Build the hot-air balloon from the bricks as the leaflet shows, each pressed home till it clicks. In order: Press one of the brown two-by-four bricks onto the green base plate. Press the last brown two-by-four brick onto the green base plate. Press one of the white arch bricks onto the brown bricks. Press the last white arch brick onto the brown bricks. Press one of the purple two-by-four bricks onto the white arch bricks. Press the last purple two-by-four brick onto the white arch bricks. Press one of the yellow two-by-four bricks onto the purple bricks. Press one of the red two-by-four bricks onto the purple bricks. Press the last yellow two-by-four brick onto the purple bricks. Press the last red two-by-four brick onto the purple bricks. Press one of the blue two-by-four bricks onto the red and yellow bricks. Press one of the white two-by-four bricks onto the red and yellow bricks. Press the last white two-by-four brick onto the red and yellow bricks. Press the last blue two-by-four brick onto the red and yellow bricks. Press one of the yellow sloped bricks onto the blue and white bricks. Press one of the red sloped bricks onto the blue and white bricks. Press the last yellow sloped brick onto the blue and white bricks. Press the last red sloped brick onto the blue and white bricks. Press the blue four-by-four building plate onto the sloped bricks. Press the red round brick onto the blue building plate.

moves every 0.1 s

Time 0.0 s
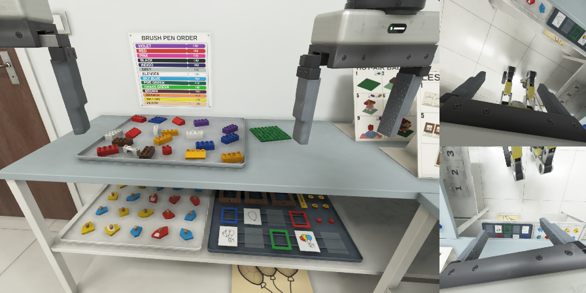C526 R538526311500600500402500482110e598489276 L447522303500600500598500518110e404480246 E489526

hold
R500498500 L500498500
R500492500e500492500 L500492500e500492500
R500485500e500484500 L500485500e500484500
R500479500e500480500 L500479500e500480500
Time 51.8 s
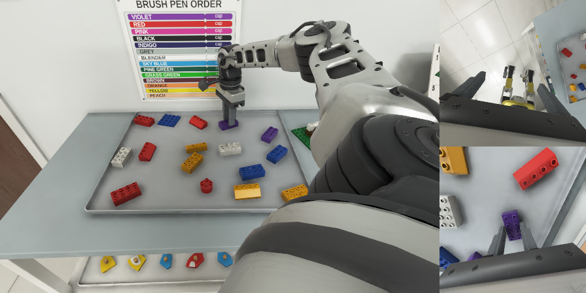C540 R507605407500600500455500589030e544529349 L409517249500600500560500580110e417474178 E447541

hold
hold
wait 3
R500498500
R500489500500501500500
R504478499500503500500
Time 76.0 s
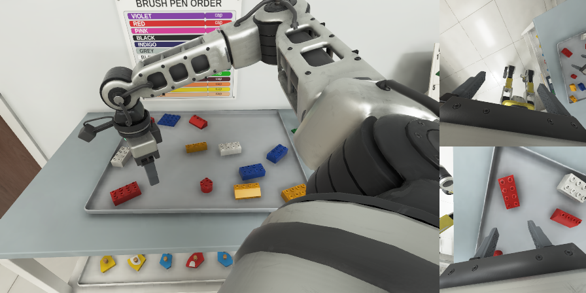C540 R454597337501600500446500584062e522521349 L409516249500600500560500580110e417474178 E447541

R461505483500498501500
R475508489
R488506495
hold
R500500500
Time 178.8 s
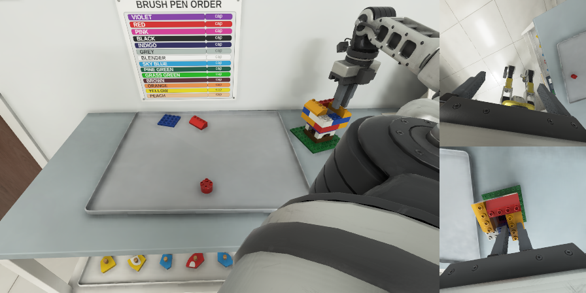C540 R587580390499600499594501533019e591533319 L409517249500600500560500580110e417475178 E447541

R491483501500499500500
R474484504500497500500
R457490505500496500500
R445496506500494500500
R442500507500493500500
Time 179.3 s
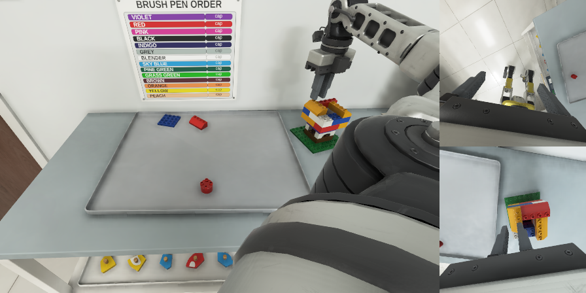C540 R567574393499600500592501540019e587532324 L409517249500600500560500580110e417475178 E447541

R441506508500492500500
R441512508500491500500
R443517508500491500500
R445520508500491500500
R446523508501490500500
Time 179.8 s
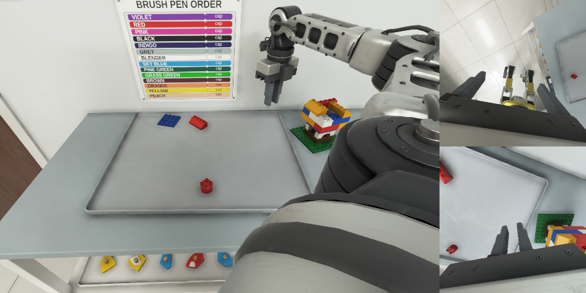C540 R535582397500600499583500555019e575531335 L409517249500600500560500580110e417475178 E447541

R446525509501490500500
R446525510500491500500
R445524510500491500500e459503520
R445521511501492501500e455504519
R445516512501492501500e450505516
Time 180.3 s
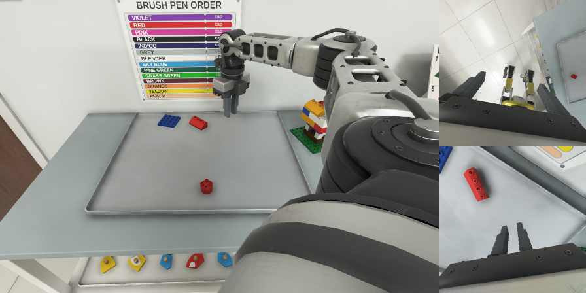C540 R505595403500600500573500568019e553533347 L409517249500600500560500580110e416474178 E447541

R447511513501493500500e446505513
R450507513500495500500
R463507511500497500500
R477509507501498500500
R490506504
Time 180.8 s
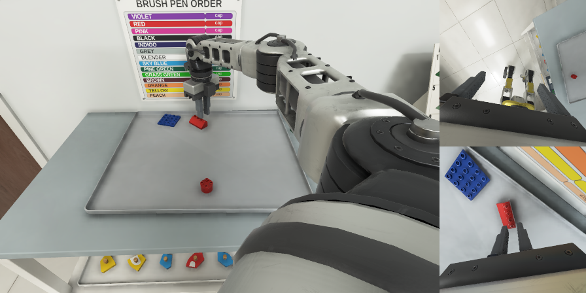C540 R485599408500600500567500574019e527536350 L409517249500600500560500580110e417474178 E447541

hold
hold
hold
hold
hold
R500500501
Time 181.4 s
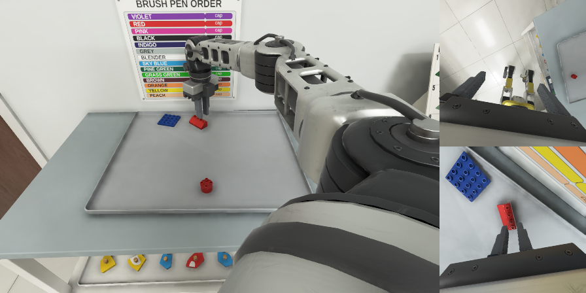C540 R484600408500600501568500574019e526536350 L409517249500600500560500580110e417474178 E447541

hold
hold
hold
R500506499500499500500
R499512498
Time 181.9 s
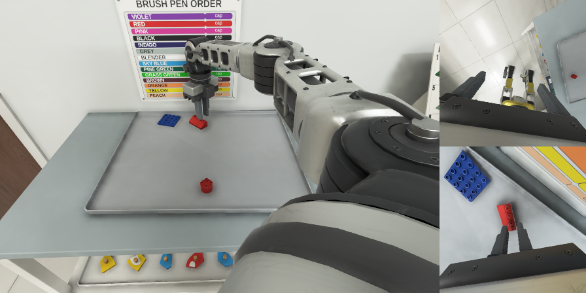C540 R484601408500600500567500574019e526537350 L409517249500600500560500580110e417474178 E447541

R499512499
R499508500
R500504500
hold
R500500500
hold
R500500500500500500481
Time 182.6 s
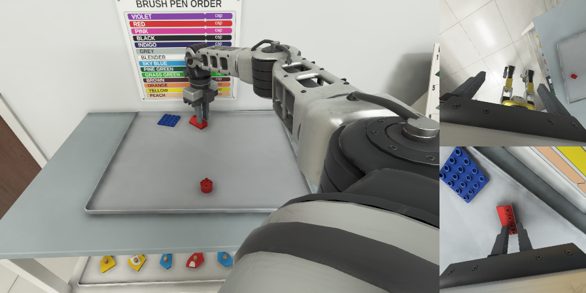C540 R484604408500600500567500574019e525538350 L409517249500600500560500580110e417474178 E447541

hold
hold
hold
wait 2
R500498500
R500490500
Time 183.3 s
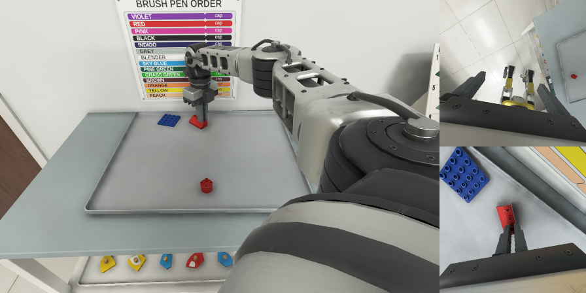C540 R484604408500600500567500574008e525538350 L409517249500600500560500580110e417474178 E447541

R503480499500499500500
R516474494500495500500
R531473488500491500500
R546481485499488500500
R554489483499486500500
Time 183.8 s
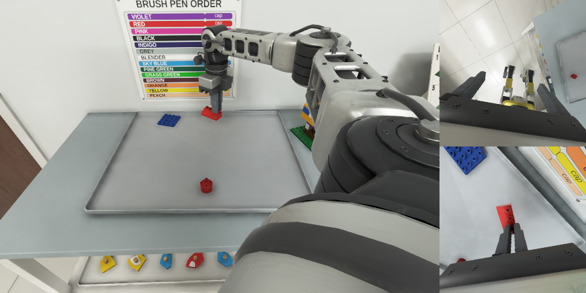C540 R500592403500600501555499584008e544533349 L409517249500600500560500580110e417474178 E447541

R556487484499483500500
R556481486499481500500
R553475487499481500500
R551472488500480500500
R551471489500479499500
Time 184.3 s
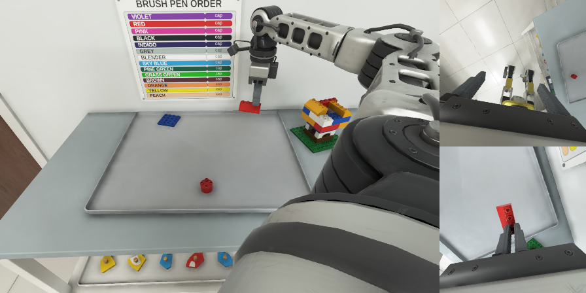C540 R530579395500600501521499598008e571531338 L409517249500600500560500580110e417474178 E447541

R553472490499479499500
R555478490499480500500
R557485490500481500500
R558492490500481499500e523505476
R559498490500482499500e520506477 Le501498500
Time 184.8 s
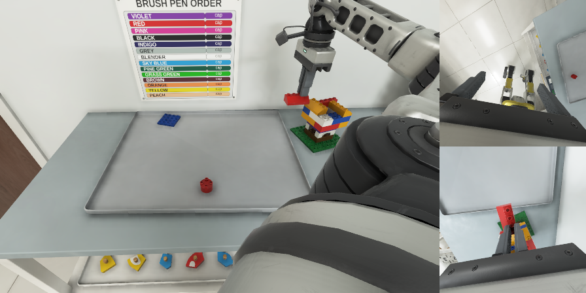C540 R561570390500600500484500599008e586532326 L409516249500600500560500580110e417474178 E447541

R556501491500485500500e519500478
R551502491500488500500e516495480
R539505493500492499500
R525507497500495499500
R512506499
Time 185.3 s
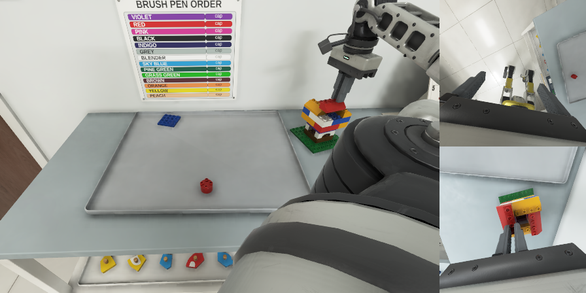C540 R582573386500600500468500595008e593532316 L409517249500600500560500580110e417474178 E447541

hold
hold
hold
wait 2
R500507500500499500508
R500513501
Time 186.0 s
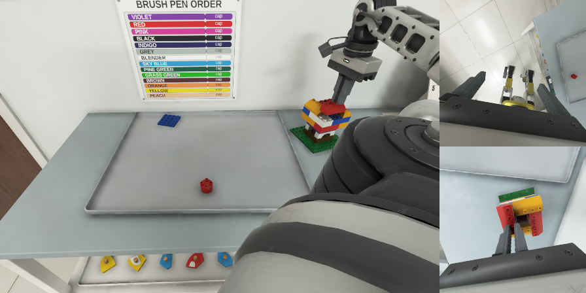C540 R582575386500600500467500594009e593532316 L409517249500600500560500580110e417474178 E447541

R501512502
R501509502
R501505501500500500508
hold
hold
hold
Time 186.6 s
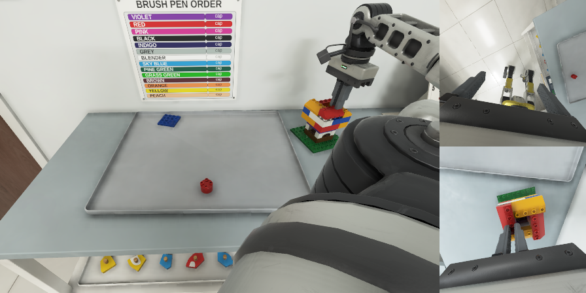C540 R583578387500600500467500594009e593532316 L409517249500600500560500580110e417474178 E447541

R500503500
R500505500
R500506500501500500500
R499507500502500499500
R499510500502500498500
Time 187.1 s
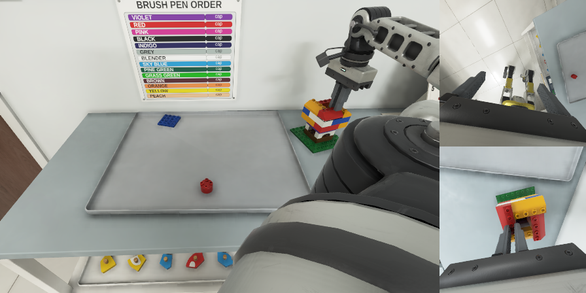C540 R583580387501600503467498594009e594532316 L409517249500600500560500580110e417474179 E447541

R499514499501500498500
R499517499
R499518500
R500519500499500500500
R500517500
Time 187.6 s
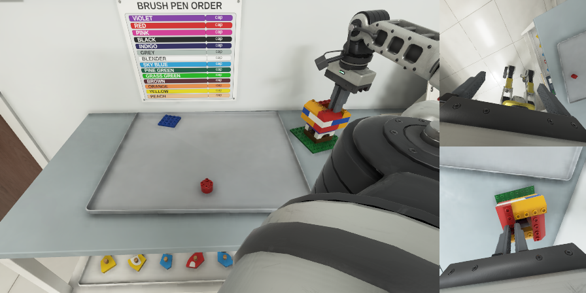C540 R583580388502600505467496594009e595532315 L409517249500600500560500580110e417474179 E447541

R500509500498499500500e499505502
R499501500497499501500
R499499500498500501500
hold
hold
hold
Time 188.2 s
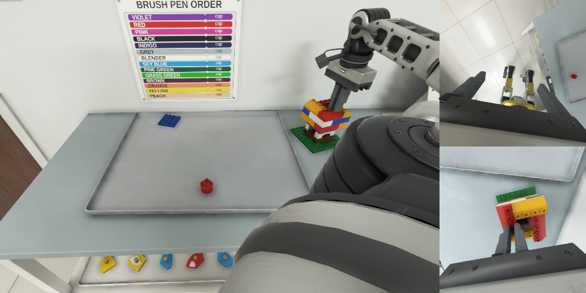C540 R583580387501600502467499594009e594533315 L409517249500600500560500580110e417474178 E447541

R500499500500500500510
hold
hold
hold
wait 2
R495491501500502500540
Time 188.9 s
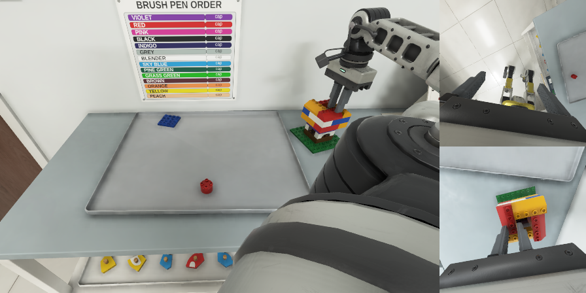C540 R582580387501600502467499595019e594533315 L409517249500600500560500580110e417474178 E447541

R487482503500505501540
R468484507499510503532
R449492510499516504500
R438498512499522505500
R436501513499526507500e479501523
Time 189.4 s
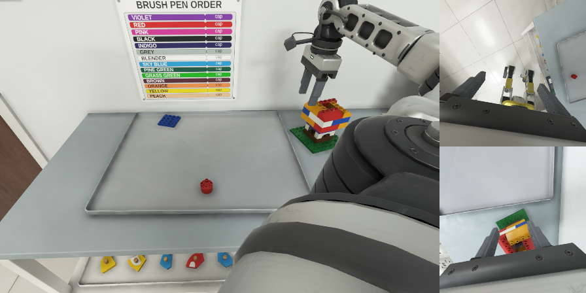C540 R558574392495600501496499600062e588532323 L409517249500600500560500580110e417474178 E447541

R435506514500528508500e480501522
R435510514501530508500e481500519
R436514514502533508500
R437516515504534508500
R438518515505535508500
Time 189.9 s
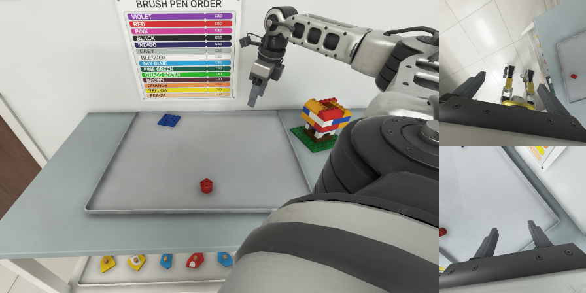C540 R523581400484598512553499585062e576531334 L409517249500600500560500580110e417474178 E447541

R439520516506535508500
R440521516507535507500
R440520516507534506500e463502521
R440519516508533505500e454502522
R441518517508532504500e446503519
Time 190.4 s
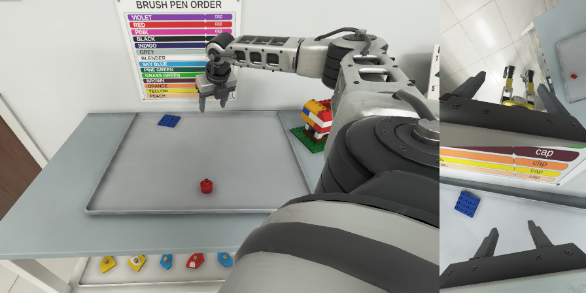C540 R489592408488593534594499535062e557533345 L409517249500600500560500580110e417474178 E447541

R441515517508530503500e437505516
R441512516508528501500
R444508514507524500500
R449505513506519500500
R460505511504514500500
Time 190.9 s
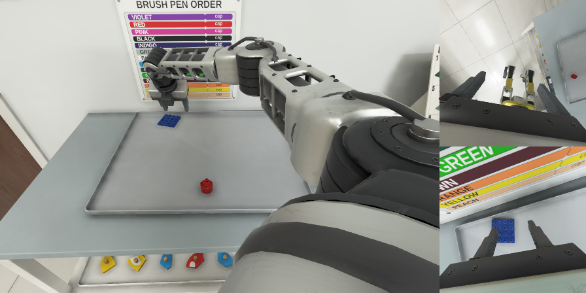C540 R459597415504588547600500492062e518536349 L409517249500600500560500580110e417474178 E447541

R472507507503509500500
R486506504502505500500
hold
hold
hold
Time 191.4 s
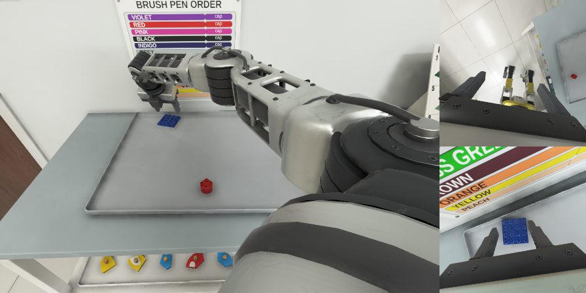C540 R453599417507588548599500485062e504539345 L409517249500600500560500580110e417474178 E447541

R500510500498500500518
R499519499497500500500
R499522498498500500500
R500518499
R501511500
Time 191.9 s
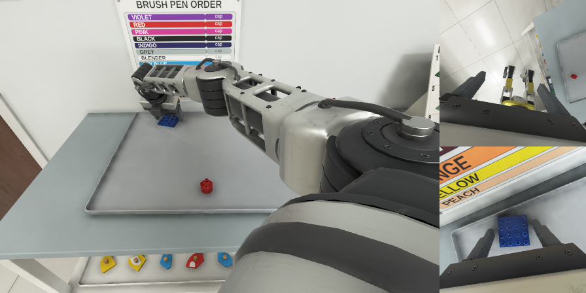C540 R453608416507589545599500485080e500543343 L409517249500600500560500580110e417474178 E447541

hold
hold
hold
R500500500500500500470
hold
hold
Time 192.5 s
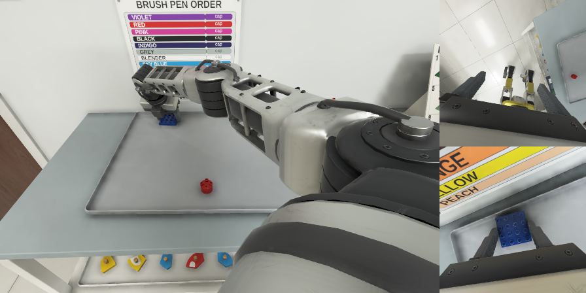C540 R453608416507589545599500485063e500544342 L409517249500600500560500580110e417474178 E447541

hold
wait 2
R500495500
R500486500
R506482498
R518484492
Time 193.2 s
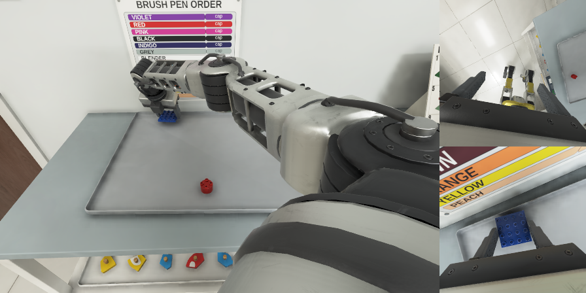C540 R454604416507589545599500485063e504541344 L409517249500600500560500580110e417474178 E447541

R528488488
R539492486
R549498484
R547507486499500500500
R539516491
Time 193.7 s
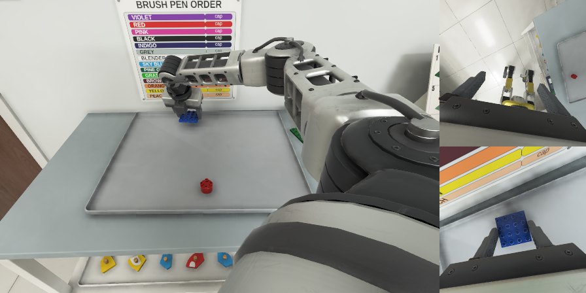C540 R475601409507589546599500485063e534537350 L409517249500600500560500580110e417474178 E447541

R523520495
R508518498
R501511500
hold
R500501500
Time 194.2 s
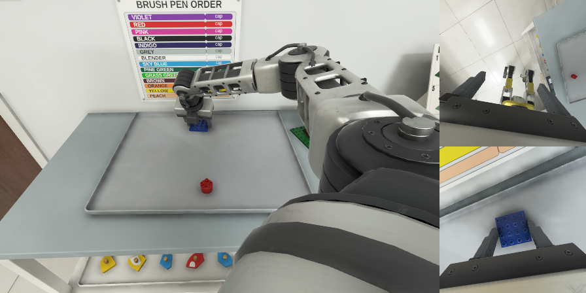C540 R481608407507589545599500485063e538539349 L409517249500600500560500580110e417474178 E447541

hold
hold
R500500500
R500500500500500500510
hold
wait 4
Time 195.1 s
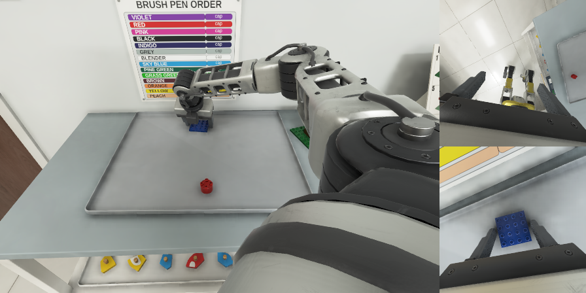C540 R481608407507589545599500485073e538539349 L409517249500600500560500580110e417474178 E447541

R500490500
R500481500499502500500
R501482499497512501500
R502490498494522502500e484494502
R501494497491529503500
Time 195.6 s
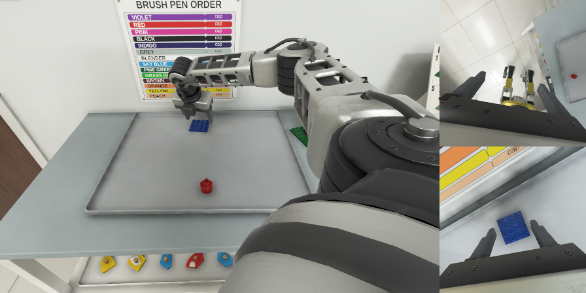C540 R482602407513591539595500468073e536536350 L409517249500600500560500580110e417474178 E447541

R502495497491533504500
R501497497492534506500
R501498497493533507500
R500497497493533508500
R499496498494533508500
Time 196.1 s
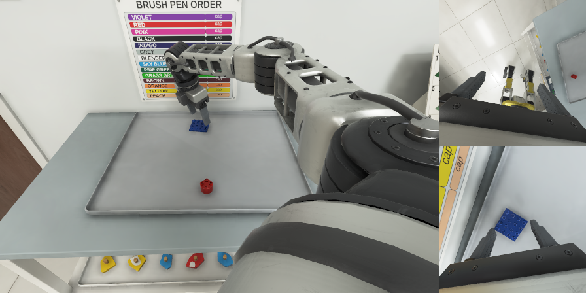C540 R482600405518598513557501418073e525537350 L409517249500600500560500580110e417474178 E447541

R499496499496533509500
R498497500497533509500
R499498502498532509500
R499499503499529509500
R500500503500522507500
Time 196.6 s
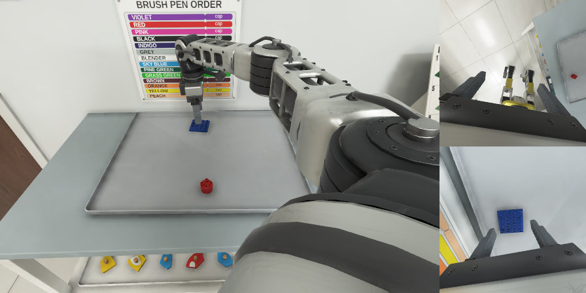C540 R482598406504600500499500400073e525537350 L409517249500600500560500580110e417474178 E447541

R500500503500515505500
R500500502500508502500
hold
hold
hold
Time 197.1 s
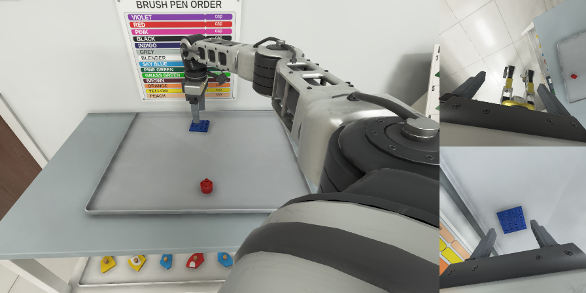C540 R482598406500600500485500401073e526538350 L409517249500600500560500580110e417474178 E447541

R499508501500497500489
R499516502500496500500
R499519501500497500500
R499517500500498500500
R499514500
